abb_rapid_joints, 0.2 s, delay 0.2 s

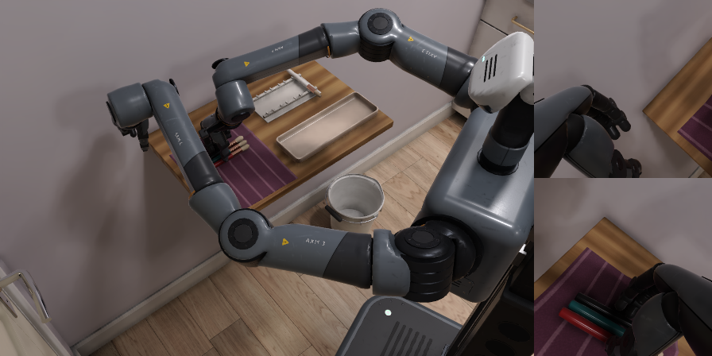R joints 98 29 -94 61 -98 71 -101, 651 19 875, -15 7 -99, 91 -39 -17, 35, tips 17 21 124, 26 72 125, 6 72 125, -13 40 66. L joints 75 37 -45 58 72 -69 -3, 773 149 975, -1 1 -100, -84 55 1, 37, tips 17 -20 124, 26 -74 124, 6 -73 124, -13 -40 67. Torso joints 556. Base. Camera 61 722 1887, 34 -53 -78, -85 -52 -1
T_ROB_R: MoveAbsJ [97.7,28.9,-93.5,60.7,-98.2,71.4,-101.5], vmax, fine, tool0;
T_ROB_R: g_MoveTo 34.6;
T_ROB_R: Set_thumb [16.6,21.3,123.8];
T_ROB_R: Set_index [25.8,72.3,124.7];
T_ROB_R: Set_middle [5.6,72.4,125.1];
T_ROB_R: Set_ring [-13.1,40.3,66.4];
T_ROB_L: MoveAbsJ [75.3,37.1,-45.0,58.3,72.2,-69.4,-2.8], vmax, fine, tool0;
T_ROB_L: g_MoveTo 36.7;
T_ROB_L: Set_thumb [17.0,-20.2,123.6];
T_ROB_L: Set_index [26.0,-73.6,124.4];
T_ROB_L: Set_middle [5.6,-73.4,124.3];
T_ROB_L: Set_ring [-13.1,-40.4,66.7];
Set_torso [556.5];
Set_base [0.0,0.0,0.0];

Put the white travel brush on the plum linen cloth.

T_ROB_R: MoveAbsJ [99.8,30.8,-92.5,61.6,-96.9,74.0,-101.8], vmax, fine, tool0;
T_ROB_R: g_MoveTo 34.4;
T_ROB_R: Set_thumb [16.7,21.4,123.7];
T_ROB_R: Set_index [25.5,72.1,124.7];
T_ROB_R: Set_middle [5.6,72.4,124.5];
T_ROB_R: Set_ring [-13.4,40.4,66.0];
T_ROB_L: MoveAbsJ [75.3,37.2,-45.0,58.4,72.2,-69.5,-2.7], vmax, fine, tool0;
T_ROB_L: g_MoveTo 36.8;
T_ROB_L: Set_thumb [17.1,-20.0,123.6];
T_ROB_L: Set_index [25.8,-73.1,124.5];
T_ROB_L: Set_middle [5.6,-74.0,124.4];
T_ROB_L: Set_ring [-13.1,-40.4,67.0];
